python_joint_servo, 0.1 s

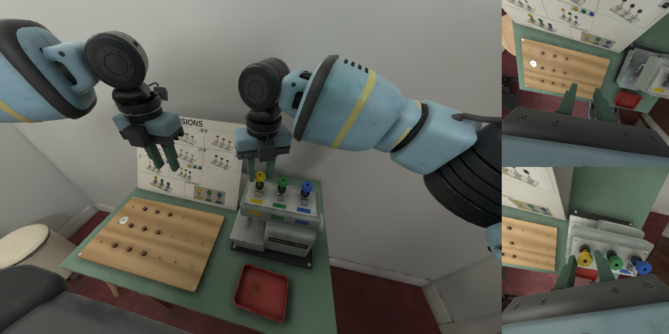R joints 127 0 -83 75 97 -98 -129, 499 65 217, -1 0 -100, 42 -91 -1, 34. L joints 145 57 -99 113 108 -97 55, 450 280 250, 0 0 -100, 0 -100 0, 31. Torso joints 386. Base. Head 13 41. Camera 204 19 505, 73 17 -66, 23 -97 0
right.servo_j([2.210, 0.002, -1.455, 1.309, 1.687, -1.718, -2.254])
right.gripper.move(0.034)
left.servo_j([2.524, 0.995, -1.723, 1.965, 1.891, -1.689, 0.968])
left.gripper.move(0.031)
torso.move(0.386)
base.move(0.000, 0.000, 0.000)
head.move(0.230, 0.723)

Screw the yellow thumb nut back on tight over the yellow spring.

right.servo_j([2.195, -0.003, -1.435, 1.304, 1.667, -1.737, -2.698])
head.move(0.228, 0.723)
